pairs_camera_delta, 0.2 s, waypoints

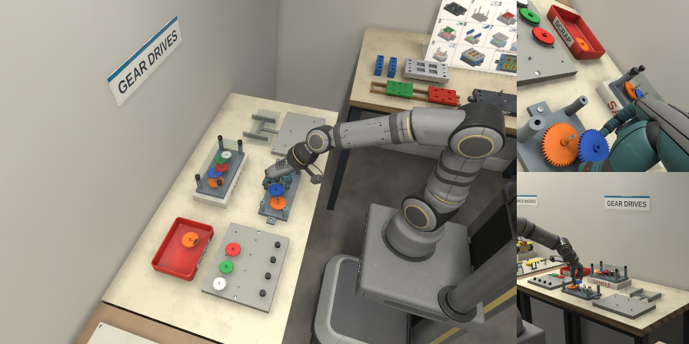R 51 48 936, 1 66 75, -100 -4 4, 22, tips 13 15 105, 12 62 105, 5 37 53. Base. Camera 791, -1 -66 -75

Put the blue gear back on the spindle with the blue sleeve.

position x=+0 y=+5 z=+5 rotation rx=-0.1 ry=+0.3 rz=+0.3 grip=-15 thumb thumb_x=+1 thumb_y=+17 thumb_z=-3 index index_x=+2 index_y=-17 index_z=-4 middle middle_x=+0 middle_y=+0 middle_z=+0 | base forward=+0 left=+0 turn_left=+0.0
